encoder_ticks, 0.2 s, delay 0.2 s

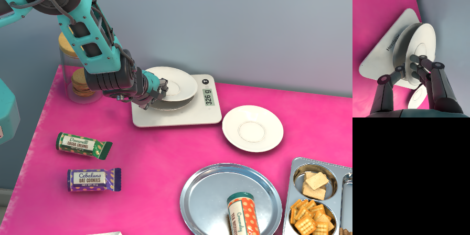R joints -51 56 112 -34 -10 -58, 209 505 65, -23 61 -76, -25 72 65, 0, tips 0 -11 122, 19 5 120, 0 3 125, -19 6 120. Camera 987 -111 1090, -50 44 -74, 62 78 5
1467,2683,3326,1656,1940,1389,0,0,-11,122,19,5,120,0,3,125,-19,6,120

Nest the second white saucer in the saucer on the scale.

1471,2676,3334,1655,1942,1386,2,0,-13,121,19,7,120,0,5,124,-19,8,120
